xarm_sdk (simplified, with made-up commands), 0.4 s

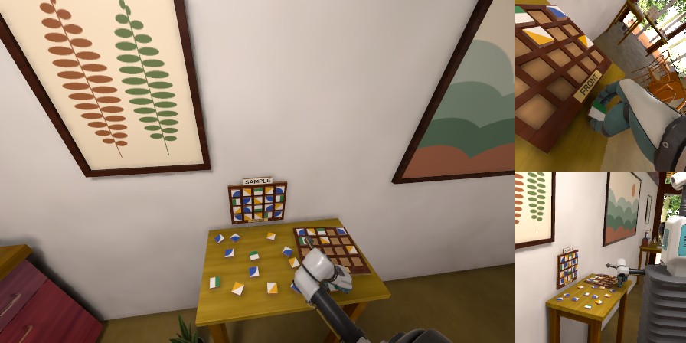R 258 -452 15, 0 0 -100, -26 -97 0, 33, tips 15 23 124, 23 72 125, 6 71 125, -10 40 63, -21 39 57. Base. Camera 71 -43 730, 78 -37 -51, -43 -90 0
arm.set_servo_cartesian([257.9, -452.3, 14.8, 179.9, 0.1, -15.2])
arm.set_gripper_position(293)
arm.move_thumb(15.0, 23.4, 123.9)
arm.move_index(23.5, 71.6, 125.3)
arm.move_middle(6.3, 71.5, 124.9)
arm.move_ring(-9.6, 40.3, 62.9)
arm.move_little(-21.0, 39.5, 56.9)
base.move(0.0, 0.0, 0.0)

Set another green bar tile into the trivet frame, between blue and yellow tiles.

arm.set_servo_cartesian([257.8, -452.5, 30.3, 179.9, 0.1, -15.2])
arm.set_gripper_position(161)
arm.move_thumb(15.9, 36.3, 121.0)
arm.move_index(22.5, 64.6, 123.2)
arm.move_middle(6.2, 64.5, 123.0)
arm.move_ring(-9.5, 40.3, 59.1)
arm.move_little(-20.6, 39.5, 53.6)
base.move(0.0, -0.1, 0.0)
